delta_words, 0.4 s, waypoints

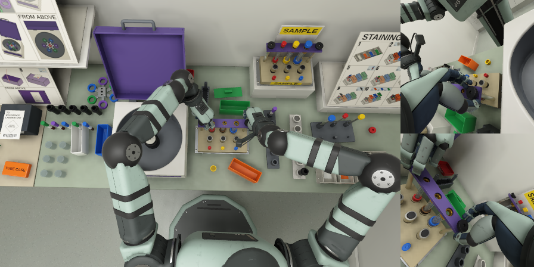R 172 895 267, -1 100 -1, -13 1 99, 35, tips 13 15 105, 20 63 106, 6 63 105, -8 34 56. L 5 896 271, -1 100 -1, -74 -1 67, 36, tips 12 -15 104, 20 -63 106, 5 -64 106, -8 -34 55. Base. Camera 1036, 0 97 25, 100 0 0

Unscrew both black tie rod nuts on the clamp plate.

R right 0 ccw 1 close 13t500506500i500493500m500493500r500500500 L right 0 ccw 1 close 12t501494500i500508500m500505500r500500500 B500500500
